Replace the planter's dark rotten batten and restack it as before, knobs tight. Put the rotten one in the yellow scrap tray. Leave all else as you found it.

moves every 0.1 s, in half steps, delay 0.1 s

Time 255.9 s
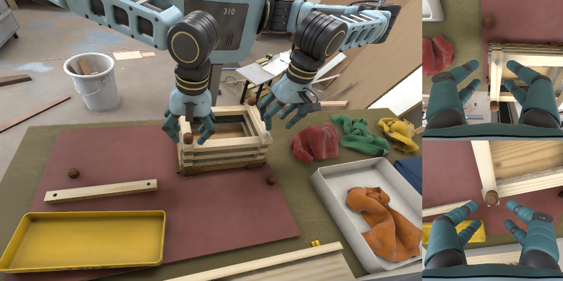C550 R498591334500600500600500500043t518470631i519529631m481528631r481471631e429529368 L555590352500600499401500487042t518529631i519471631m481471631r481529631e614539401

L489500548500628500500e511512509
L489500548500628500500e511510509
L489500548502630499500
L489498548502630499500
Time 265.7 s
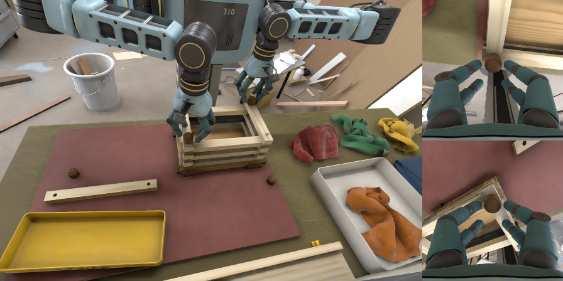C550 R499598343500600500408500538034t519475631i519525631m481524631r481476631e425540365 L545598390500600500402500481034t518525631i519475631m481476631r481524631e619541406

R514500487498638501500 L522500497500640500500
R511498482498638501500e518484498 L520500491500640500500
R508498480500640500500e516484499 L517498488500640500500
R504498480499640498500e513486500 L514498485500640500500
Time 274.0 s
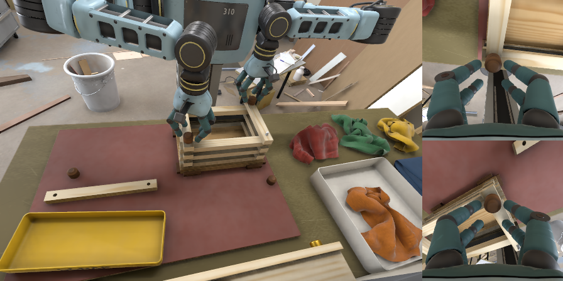C550 R499598344500600500407500538034t519475631i519525632m481524631r481476631e425540365 L545598390500600500402500481033t519525631i519475631m481476631r481524631e619541406

R516500486500640500500e522484497 L522500497500640500500
R511498482498640501500e518484498 L520498491500640500500
R506498481498640501500e516486499 L520498489500640500500
R501498478498640501500e513486500 L514498485500640500500
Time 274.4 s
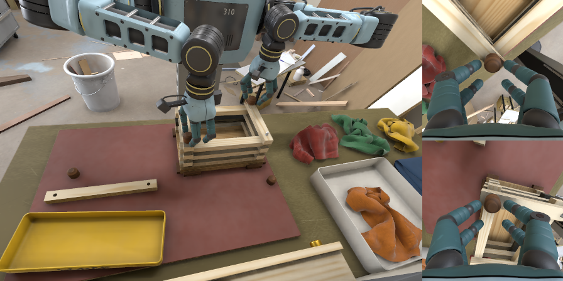C550 R502598340500600500468500595034t519475631i519525632m481524631r481476631e429538365 L549598389500600500421500562033t519525631i519475631m481476631r481524631e622545409

R497500478500640500500 L511500482500640500500
R493500479500640500500 L506500479500640500500
R488500483499640498500 L501500478498640501500e496510493
R485498486498638501500 L495500479498640501500e492504488
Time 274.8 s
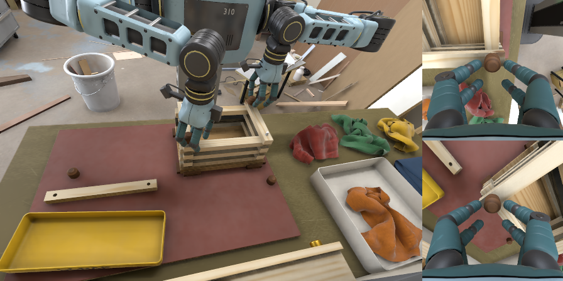C550 R501598336500600501551500586034t519475631i519525632m481524631r481476631e431536365 L551598385500600501495499600033t519525631i519475631m481476631r481524631e623548410

R479498488498638501500 L490498482497640499500e488504483
R477498495500640500500 L484498484499640498500e486508477
R476498498500632500500 L483500487500632500500e484508478
R484498501500592500500 L487500492500592500500
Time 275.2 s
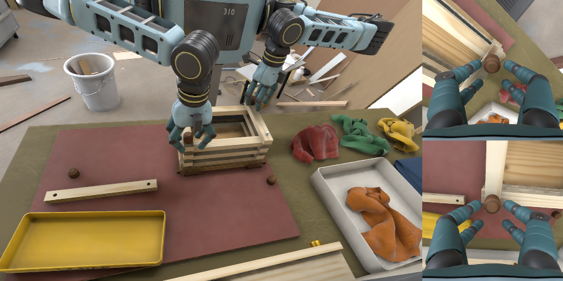C550 R498598334500600500598500518034t519475631i519525632m481524631r481476631e430533366 L549598381500600500572500569033t519525631i519475631m481476631r481524631e621549407

R492498501500546500500
hold
L501498502500502500500
hold
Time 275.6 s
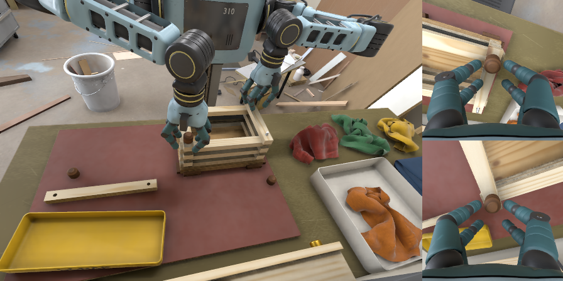C550 R497598334500600500599500488034t519475631i519525632m481524631r481476631e428532367 L548598380500600500589500545033t519525631i519475631m481476631r481524631e620549405

R499500503 L499498503
L499500503
hold
R499500504
L499500503
hold
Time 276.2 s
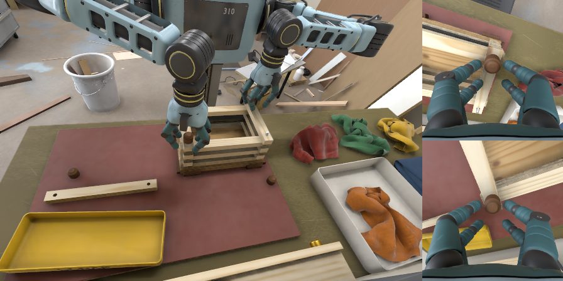C550 R497598334500600500599500488034t519475631i519525632m481524631r481476631e428532367 L548598380500600500590500545033t519525631i519475631m481476631r481524631e620549405

hold
Rt500506499i500494499m500495500r500505500 Lt500494500i500507500m500505500r500495500
Rt500511499m500490500r500510500 Lt500498500i500504499m500502500r500498500
Rt500505500i500494500r500504500 Lt500493498i500511497m500510498r500490498
Ri500495500m500496500r500505500 Lt500495500i500505500m500504500r500496500
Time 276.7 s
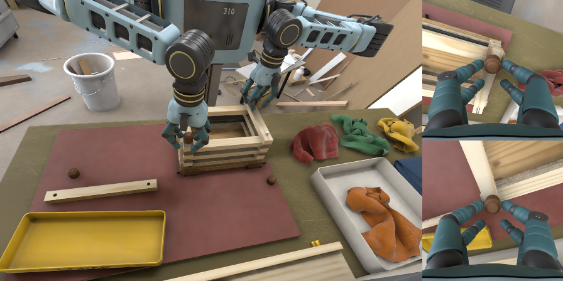C550 R497598334500600500599500488024t519481631i519521631m481519631r481481631e428532367 L548598381500600500590500545026t519521631i519479631m481478631r481521631e620549405

Rt500502499i500496499m500498499r500503499 Li500499500m500504500
Rt500509497i500487496m500490496r500512496 Lt500502500m500502501r500498501
Rt500515494i500479491m500481491r500520491 Lt500502500i500499500m500503501r500497501
Rt500517493i500477489m500480490r500521490 Lt500495498i500509497m500505498r500494498
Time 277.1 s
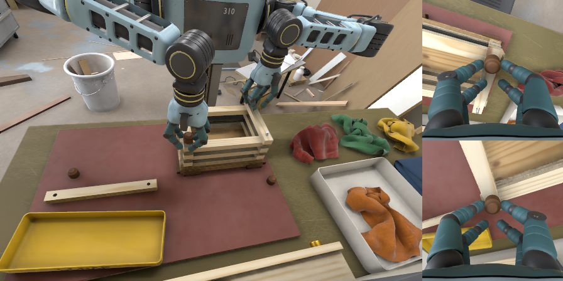C550 R497598334500600500599500488022t519481631i519519631m481512629r481488629e428532367 L548598381500600500590500545025t519520631i519479631m481483631r481517631e620549405

Rt500517494i500476490m500485493 Lt500487496i500518494m500514494r500486494
Ri500476489r500512494 Lt500482493i500525489m500521489r500480489
R501498502500496500500 L501498502500496500500i500524490m500517492r500483492
R505498503500470500500 L504498505500470500500t500483494i500524490
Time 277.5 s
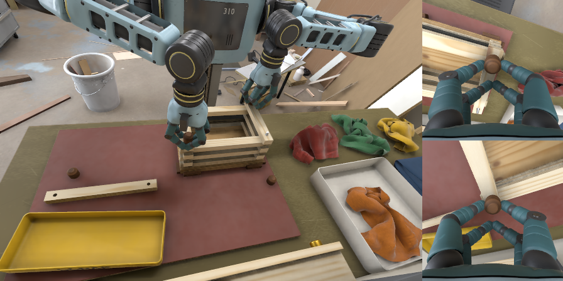C550 R497598334500600500599500488020t519482631i519518631m481506627r481494627e428532367 L548598381500600500589500545020t519518630i519482630m481494626r481506626e620549405

R509498501500438500500 L509498508500436500500t500484494
R516498503500402500500 L513498513500402500500
R520498508500378500500 L512498517500378500500
R519498513500364500500 L510498522500366500500e510486518
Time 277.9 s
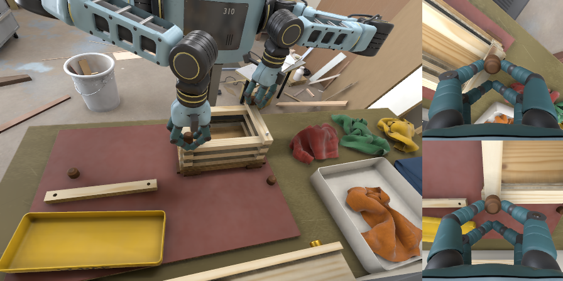C550 R498598334500600500596500529020t519483631i519519631m481505627r481494627e429533366 L550598382500600500564500577019t518517630i519482631m481494627r481505627e621549407

R518498517499360498500e509510495 L506498523500360500500
R515498520499360498500 L502496525500360500500
R510498524500360500500 L498496526500360500500
R506498525500360500500 L493498523500360500500
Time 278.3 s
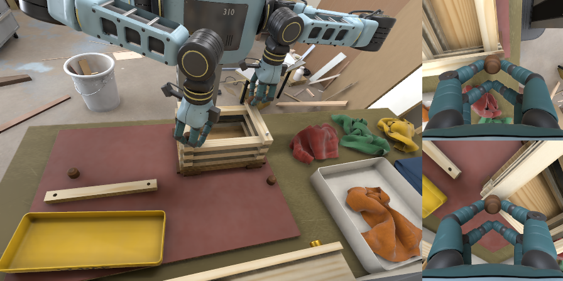C550 R501598337500600500541500591020t519482631i519518631m481505627r481494627e430535365 L550598385500600500485500599019t518517630i519481631m481494627r481505627e623547409

R501498527500360500500 L489498523500358500500
R494498527500360500500 L484498520500360500500e490484491
R490498527500360500500 L480498517500360500500e487480487
R487498523500360500500 L479498511500360500500e487478486
